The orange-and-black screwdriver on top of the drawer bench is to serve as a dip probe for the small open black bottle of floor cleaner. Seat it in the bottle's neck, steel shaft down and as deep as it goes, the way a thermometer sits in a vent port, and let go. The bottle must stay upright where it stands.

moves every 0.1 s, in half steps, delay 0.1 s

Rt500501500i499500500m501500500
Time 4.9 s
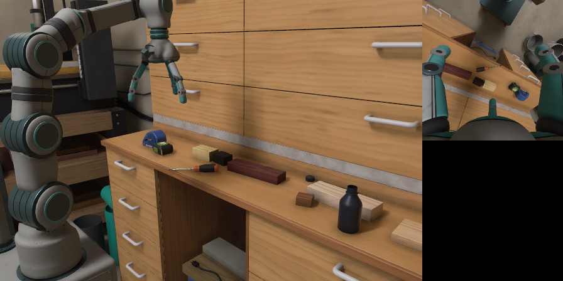C516 R457544540500600500433500574185t500394679i591553679m409553679e393506461

R503504504500502500500t500512500i490494500m510494500
R509510509500504500500
R516518516500508500500t500511499i491495499m509495499
R521526523500510500500t500507499i491495499m509495499
R528534530500514500500t500506500i490495500m509494500
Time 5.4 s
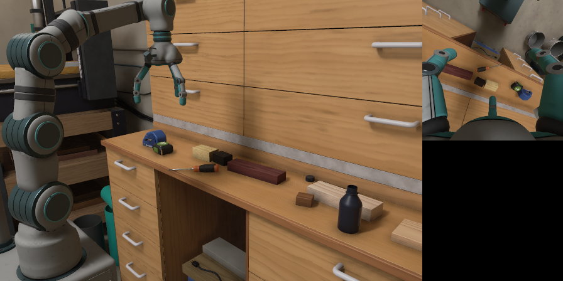C516 R459547543500600500436500577166t500408679i580546679m420546679e394507463

R533540534500516500500t500506500i490494500m510494500
R535544538500518500500t500506500i489494500m511494500
R538544539502518500500t500507500i490494500m510494500
R537544537502518500500t500507500i490494500m510494500
R537544537500518498500t500508500i490494500m511494500
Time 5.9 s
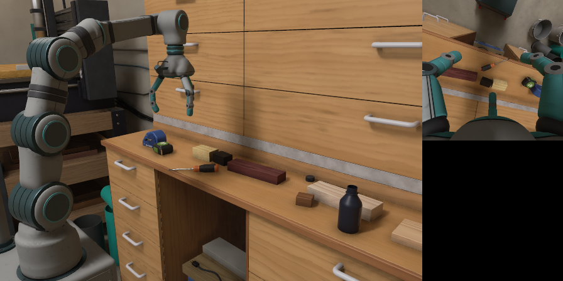C516 R469559553499600500449500586135t500418679i564537679m435537679e400509472

R535544538500518498500t500509500i490494500m511494500
R535546538502520500500t500509500i490494500m511494500
R535546536502520500500t500509500i490494500m510494500
R535548536500520500500t500509500i490494500m510494500
R533548536502520498500t500511500i491495500m504497500
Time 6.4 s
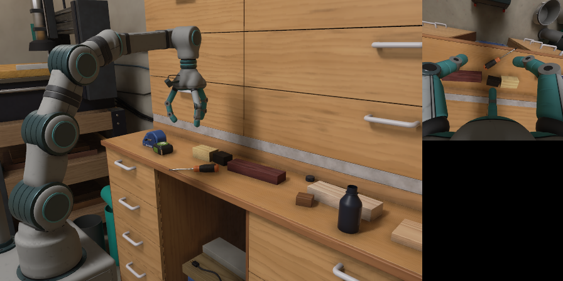C516 R478571563499600499466500594103t500431679i550529679m451528679e408514483

R533550534502520498500t500512500i496497500m504497500
R533550532500522500500t500512500i496498500m504498500
R531554532500522500500t500511500i498499500
R528556529502522498500t500507499i488493497m511494497
R526556525502524498500t500504500i499500500m501500500
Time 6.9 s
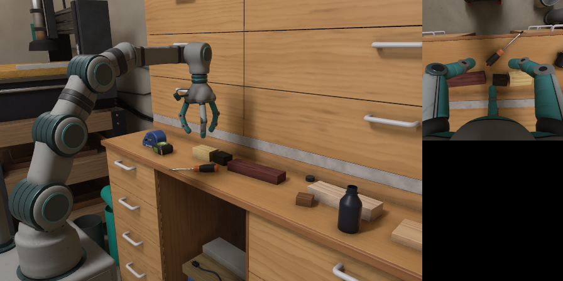C516 R487586572499600499485501599080t500449679i542525679m457524679e415521493

R521556523502524500500t500509498i489494497m511494497
R517560522502524500500t500501500i505503501m496503501
R514554514500522500500t500499501m496502501
R509548509500518500500
R507538505502512498500
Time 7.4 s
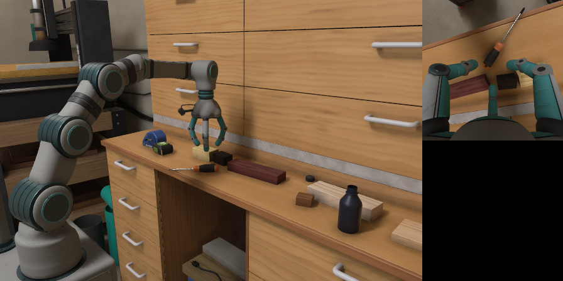C516 R492601577499600499508501600074t500452679i540523678m460523678e420527499

R503532504
R500522502
R500514500
R500508500
hold
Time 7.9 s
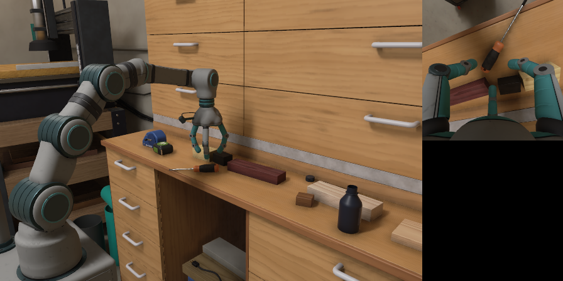C516 R493608578500600500511500599077t500451679i542524678m458524679e420528500

R500500500
hold
Rt500502499m501500500
R500508500t500506499i497498500m504498500
R498524500t500506500
R496542501i497498500m504497500
R496554503t500501500i499499500m501499500
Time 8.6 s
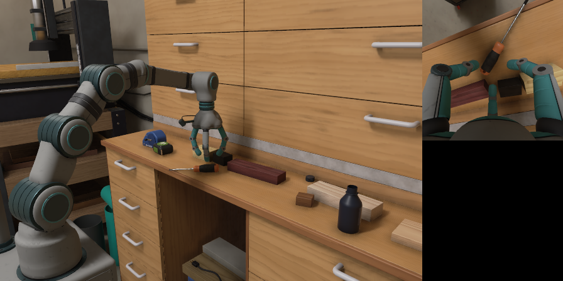C516 R493612578500600500511500599070t500457679i539523678m461523679e420528500

R498552500t500507498i491495498m509494497
R500542500t500499500i498499500m501500500
R502528500t500499501
R500518500
R500508500t500499500i502501501
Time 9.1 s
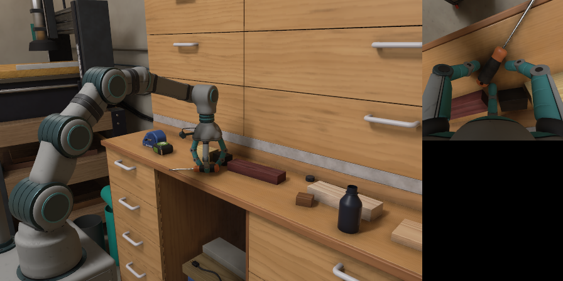C516 R492623578500600500511500599064t500458679i536521678m464521678e421530502

hold
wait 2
Rt500501500i499499500m500499500
Rt500504500i496497500m504498500
hold
Rt500504500i496498500m504498500
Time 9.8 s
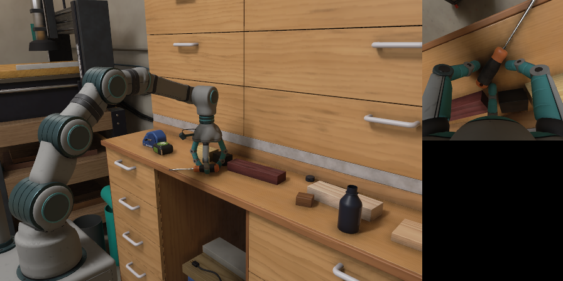C516 R492624578500600500511500599062t500460679i535520679m465520679e421530502

Rt500504500i495498500m504498500
Rt500504500i496498500m504498500
Rt500504500i496498500m504498500
Rt500504500i496497500m504497500
Rt500504500i496497500m504497500
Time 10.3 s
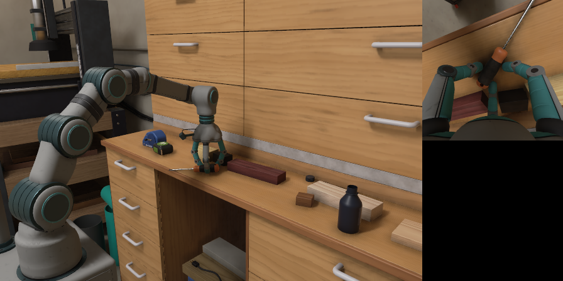C516 R492624578500600500511500599049t500466679i529517679m471517679e421530502

Rt500504500i496497500m504497500
Rt500499500i495498500m504497500
Rt500499500i495498500m505497500
Ri499500500
Rm505497500
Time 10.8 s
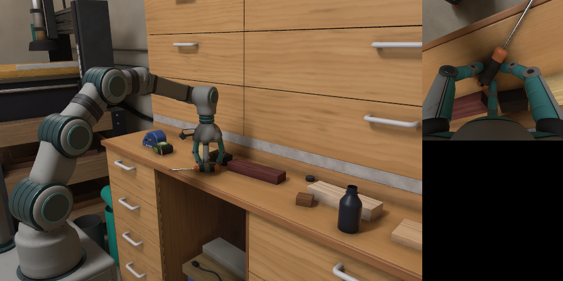C516 R492624579500600500511500599041t500466679i524514679m475514679e421530502

Rt500506498i492495496m507496496
Rt500515494i481489490m517490490
Rt500520491i476485486m523486485
R500494500t500520491i480487488
R500484500t500521491i484487490m520485487
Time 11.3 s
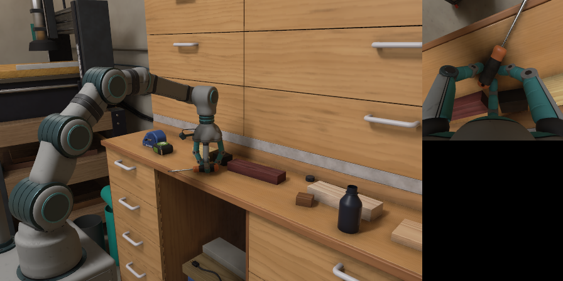C516 R492624578500600500511500599032t500468678i517512676m480514677e421530502

R500468500t500521490m518484487
R500454500t500522490i485487490m518483487
R500444500i484486489m518482487
R500442500t500523488i483485487m519481485
R500452500m519480485
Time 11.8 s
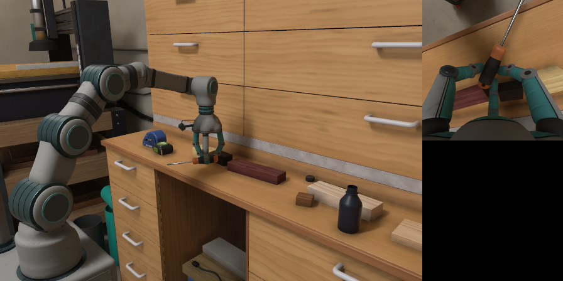C516 R492613578501600500511500599031t500468678i516512677m481514677e420529500

R500466500t500523489i484485488
R500482500
hold
Rm518479485
R500498500i485485489
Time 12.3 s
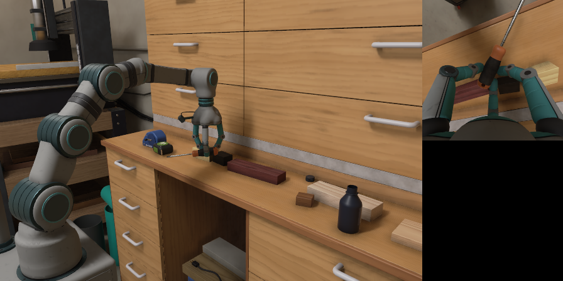C516 R492607578500600500511500599031t500468678i516512676m481513677e420528500

hold
hold
R500490498497502496500i487485490
R502478498497502490500
R505462491496504484500
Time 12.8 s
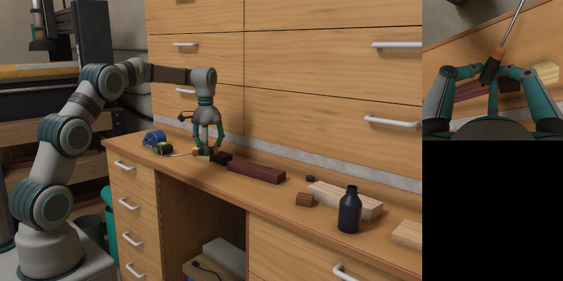C516 R493605578502600499512501599031t500468678i516511676m481513677e419528500

R514452482495508478500i487485490m517479485
R526440466492508473500
R536436451490508469500
R545436442492510469500t500524488i488485491m516478486
R550440437492510471500
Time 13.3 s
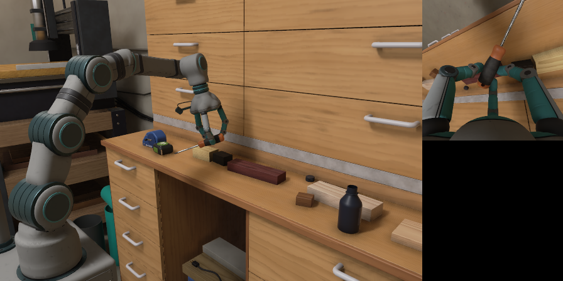C516 R500591569525596492519503598031t500468679i516511676m481513677e413521494

R553444432493508475500
R555450432493508475500i490485491
R557454430493508477500
R557458428491508477500
R559460426493506477500
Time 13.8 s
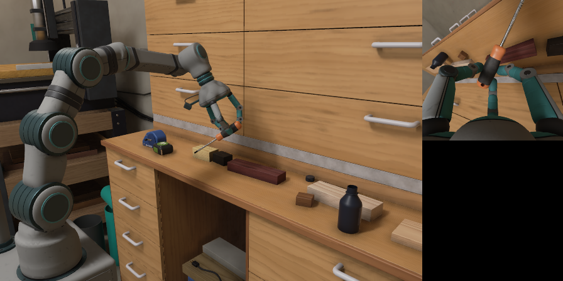C516 R516576551546587484527503596031t500467679i516511677m481512677e410516484

R559462427493506479500i491486492m515478487
R561460427493506479500
R561464425493506479500
R561466425493508479500
R561468425495508478500t499526488i492485493
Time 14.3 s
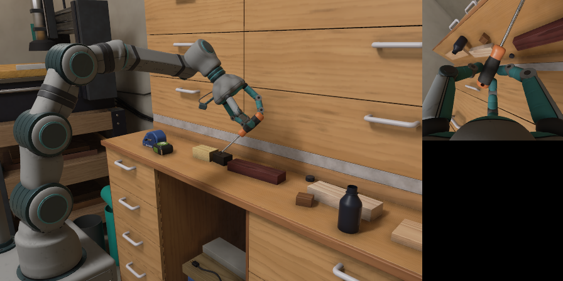C516 R533566530561576476533503594031t500467679i516510677m481512677e409513476

R563472425493506481500
R563470425493506479500
R563474425493506479500
R563474425495506478500
R565474425495506478500t499526487i493485493m514479487
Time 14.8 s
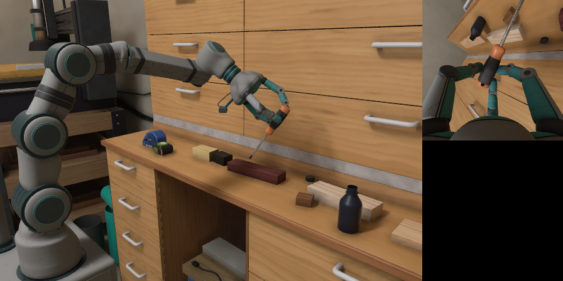C516 R550558509572562468539501592031t500467679i517510677m481512677e410512471

R565474425493506477500
R565478425493508477500
R565480425495508476500
R566484422493508475500
R566486422492508473500t499526487i494484493
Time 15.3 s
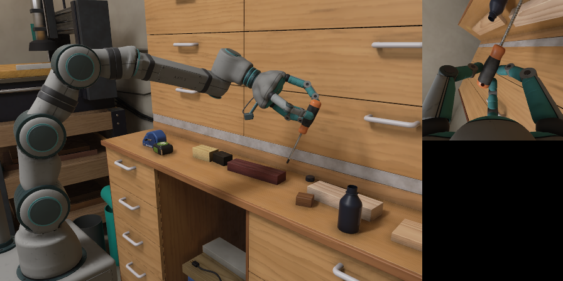C516 R568551489580544460545497589031t500467679i517510677m481512677e414514467

R569490426492508469500
R567490428491508467500
R556500440492508471500
R543502456493506475500
R530506470493504481500
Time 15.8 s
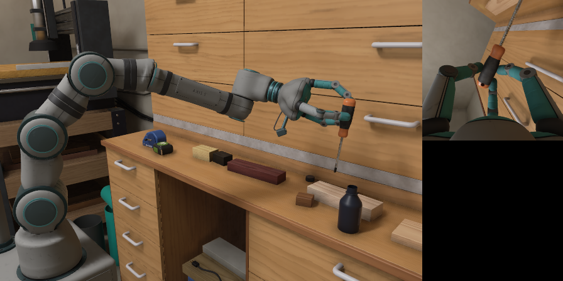C516 R586548469585517451551491585031t500467679i517510677m481512677e426519465

R523508479496502484500
R516506486
R511506492t499527486m514480488
R505502495
hold
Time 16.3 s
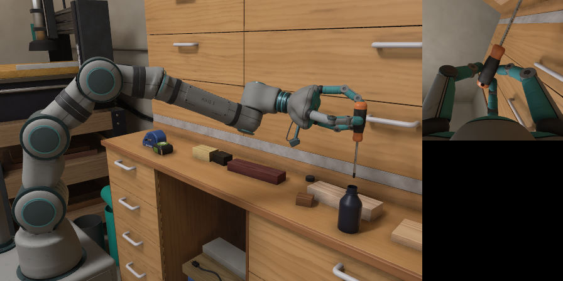C516 R590550465586511450551489585031t500467679i517510677m481512677e429522464

hold
hold
R498514500502502500500
R496528499e506496501
R498540498
R500540498
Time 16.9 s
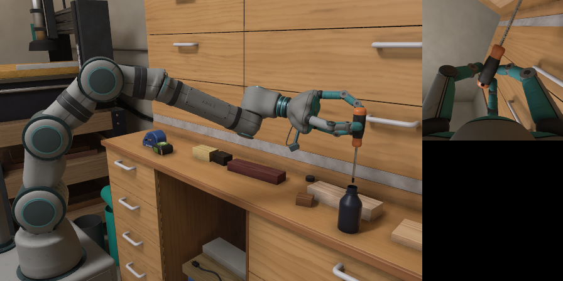C516 R590554465585511449552488585031t500467678i517510677m481512677e430521465

R500550500
R500554500t499527486i495485494
R500560500
R500562500
R500558500
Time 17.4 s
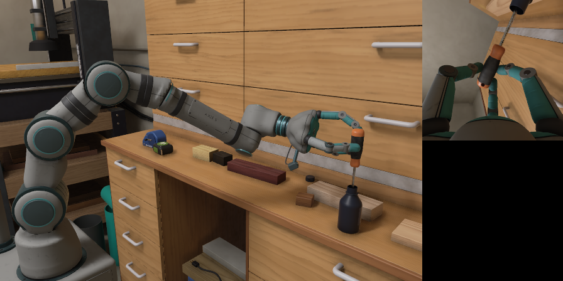C516 R590568465585511449552488585031t500467678i518510677m481512677e433524465

R500552502
R500542502
R500532500
R500522498
R500514500
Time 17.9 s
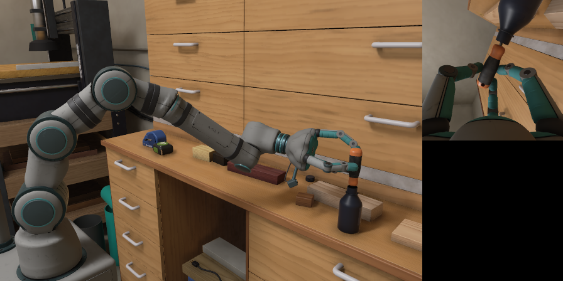C516 R590580465585511449552488585031t500467678i518510677m481512677e437528466

R500508500
R500506500
hold
hold
Rt500514494i496493497m508491495
R498502500t500499500i499500500m501500500
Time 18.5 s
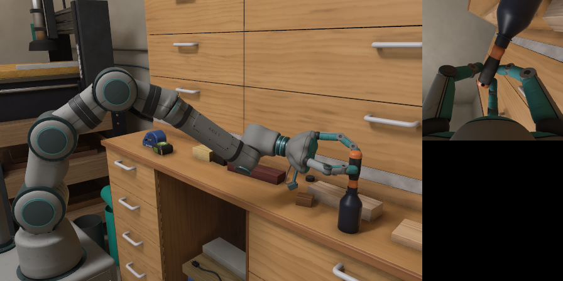C516 R590581465585511449552488585031t500467678i517510677m481512677e438528466

Rt500498500i502501500m498501500
R500502500t500496500i504502500m496501500
Rt500490500i516508500m486507500
Rt500482500i525513501m478512500
Rt500488500i519510501m481510500
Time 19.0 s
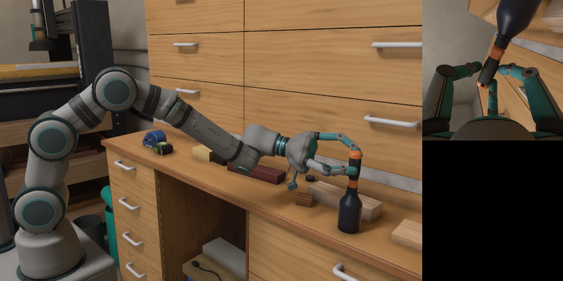C516 R590582465585511449552488585042t500461679i522513677m476515678e438528466

Rt500498500m490505501
R492498503
R483498510
R470498520
R455496526
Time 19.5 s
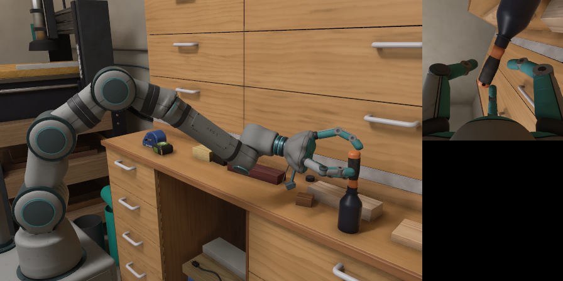C516 R588581466585511449552488585075t500453679i541523678m459524679e436527466

R438486537
R427480544
R429474542
R436472537
R451476529
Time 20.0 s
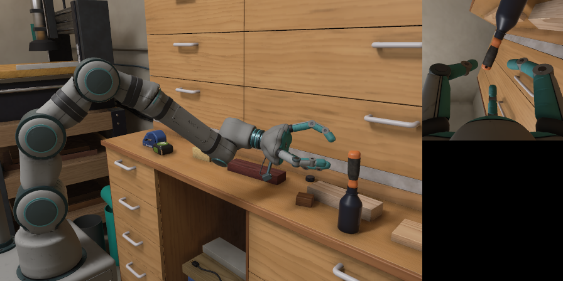C516 R572578476586511450551488585074t500453679i541523678m459524679e425521467

R468480518
R485488508
hold
hold
hold
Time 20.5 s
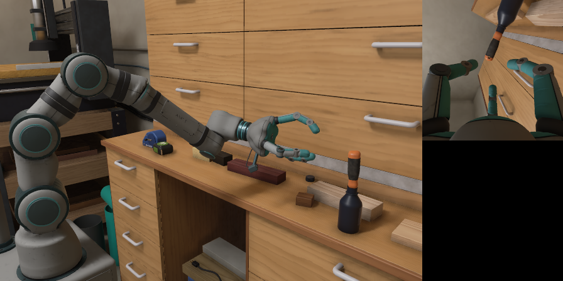C516 R564574480585511449552488585074t500453679i541523678m459524679e419519467

hold
hold
hold
hold
hold
